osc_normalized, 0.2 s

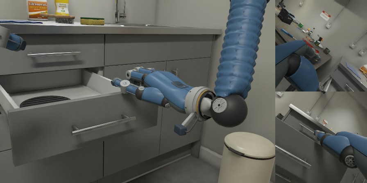R 702 -209 42, 72 1 -69, 69 1 72, 0, tips 106 152 127, 41 129 167, 9 135 177, -24 126 169. L 621 244 285, 74 -60 -29, -64 -76 -8, 154, tips 26 17 196, 37 -167 199, 7 -168 200, -22 -169 194. Camera 111 263 324, 75 -59 -28, -61 -79 5

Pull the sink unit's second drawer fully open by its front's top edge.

[-0.227, 0.000, 0.004, 0.000, 0.044, 0.003, 1.00, 0.000, 0.000, 0.000, 0.000, 0.000, 0.000, 0.000, 0.000, 0.000, 0.000, 0.000, 0.000, 0.000, 0.000, 0.000, 0.000, 0.000, 0.000, -1.00, 0.000, 0.000, 0.000, 0.000, 0.000, 0.000, 0.000, 0.000, 0.000, 0.000, 0.000, 0.000]
